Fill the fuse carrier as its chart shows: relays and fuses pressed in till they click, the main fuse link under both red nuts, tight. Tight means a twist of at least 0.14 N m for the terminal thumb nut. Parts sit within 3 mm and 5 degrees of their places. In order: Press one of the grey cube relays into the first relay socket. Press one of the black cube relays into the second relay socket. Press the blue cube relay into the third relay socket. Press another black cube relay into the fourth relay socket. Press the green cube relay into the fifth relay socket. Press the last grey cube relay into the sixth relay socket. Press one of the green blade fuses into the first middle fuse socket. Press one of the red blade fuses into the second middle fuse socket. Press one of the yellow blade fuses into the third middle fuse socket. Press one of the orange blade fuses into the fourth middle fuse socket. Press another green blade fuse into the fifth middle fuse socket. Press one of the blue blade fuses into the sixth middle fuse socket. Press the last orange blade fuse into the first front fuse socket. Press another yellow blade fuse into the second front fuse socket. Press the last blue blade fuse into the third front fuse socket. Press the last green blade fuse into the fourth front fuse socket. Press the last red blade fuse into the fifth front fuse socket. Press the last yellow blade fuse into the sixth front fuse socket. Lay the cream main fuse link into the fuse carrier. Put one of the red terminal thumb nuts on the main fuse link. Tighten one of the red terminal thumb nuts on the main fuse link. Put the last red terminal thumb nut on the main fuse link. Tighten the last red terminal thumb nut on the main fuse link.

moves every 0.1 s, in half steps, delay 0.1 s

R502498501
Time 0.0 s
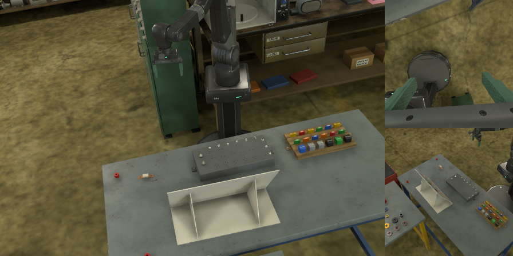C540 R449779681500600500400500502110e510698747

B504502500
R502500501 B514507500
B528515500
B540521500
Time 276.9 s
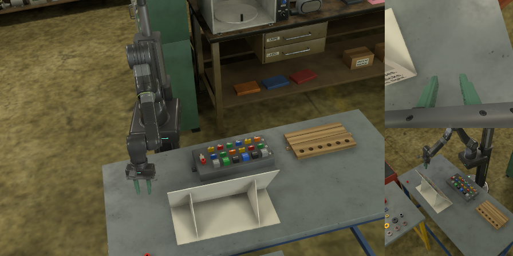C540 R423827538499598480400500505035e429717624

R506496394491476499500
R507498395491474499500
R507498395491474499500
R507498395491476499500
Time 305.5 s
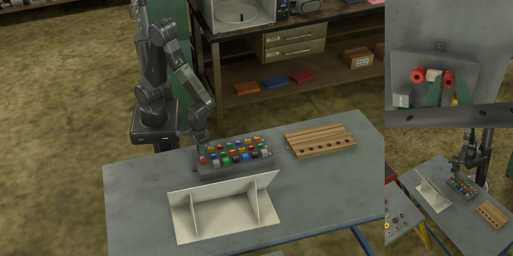C540 R482837602500600501464499593020e453707654

R496496499499612502500
R497496500499604502500
R497496500500566500500
R497496500500524500500
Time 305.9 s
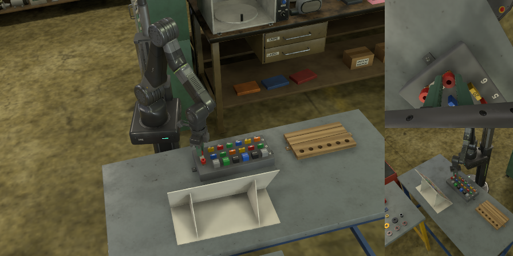C540 R482837602500600500543500590020e453707654

hold
hold
R497496500500500500515
R497496500500500500510
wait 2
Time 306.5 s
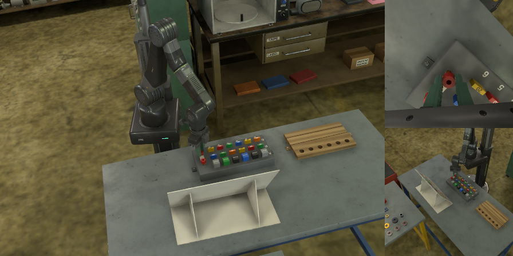C540 R482837602500600500553500585020e453707654

hold
hold
R497500500500492500500
R497500500500454500500
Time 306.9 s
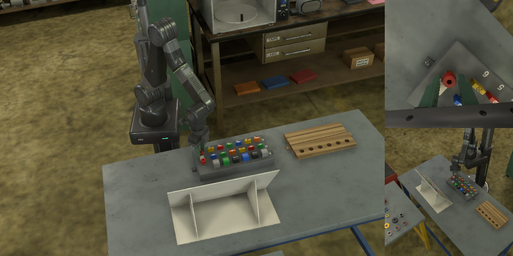C540 R481837602500600500553500585030e453707654

R499498502500412500500
R499498502500392500500
R499498502500388500500
R497500500500388500500
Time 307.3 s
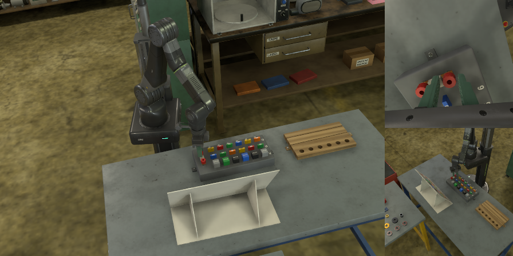C540 R481837602500600500512500599030e453707654

R497500500500388500500
R496498502500390500500
R498498503500390500500
R499498502500388500500
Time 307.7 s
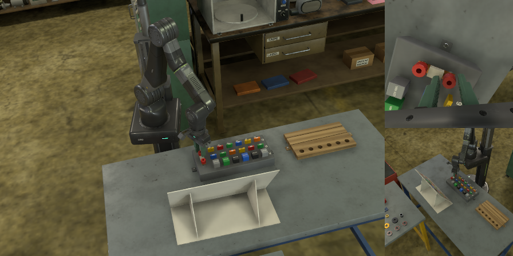C540 R481837602500600500427500569030e453707654

R499500502500388500500
R497500500500388500500
R497498500500390500500
R499498502500390500500
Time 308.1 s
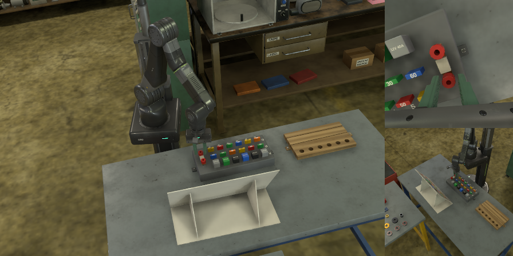C540 R481837602500600500400500493030e453707654

R499498502500388500500
R499498502500388500500
R497498500500388500500
R497500500500390500500
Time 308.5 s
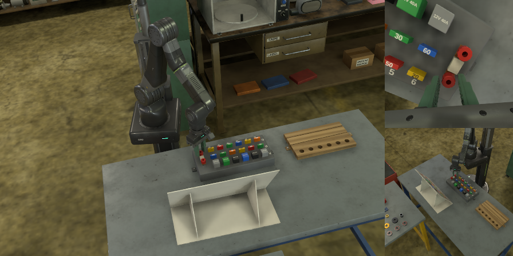C540 R481837602500600500438500422030e453707654

R497500500500390500500
R499498502500388500500
R499498502500388500500
R499498502500388500500
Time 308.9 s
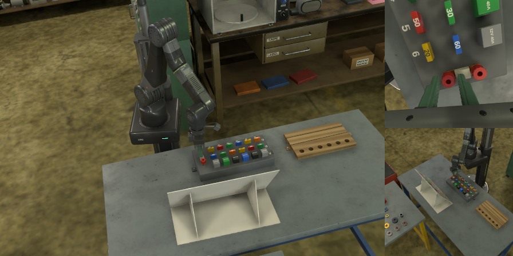C540 R481837602500600500515500401030e453707654

R499500502500388500500
R499500502500390500500
R497498500498390499500
R497498500498388499500
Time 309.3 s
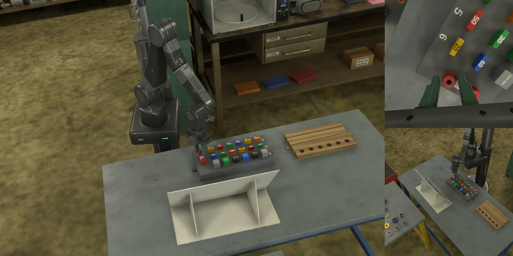C540 R481837602500600501583501444030e453707654

R497498500500388500500
R499500502500388500500
R499500502500396500500
R499498502500436500500
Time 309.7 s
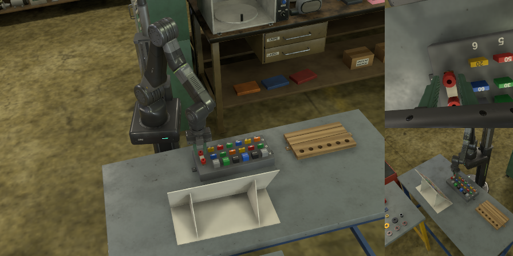C540 R481837602500600500597500524030e453707654

R497498500500476500500
hold
R497498500500500500470
R499498502
